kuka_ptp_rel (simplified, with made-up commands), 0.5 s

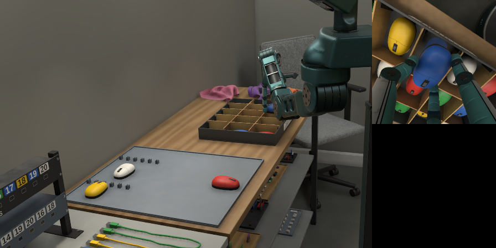R joints 78 62 67 -22 -89 -155, 161 -616 98, -3 -8 -100, 35 93 -9, 64, tips 0 -38 161, 36 21 164, -36 21 164. Torso joints 482. Base. Camera 346 1328 701, 9 -94 -32, -99 -8 -7

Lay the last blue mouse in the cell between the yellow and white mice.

PTP_REL {A1 0.07, A2 -3.41, A3 -0.35, A4 -0.03, A5 3.50, A6 1.39}
GRIP(49.0)
SET_thumb({thumb_x 0.0, thumb_y -3.9, thumb_z 0.3})
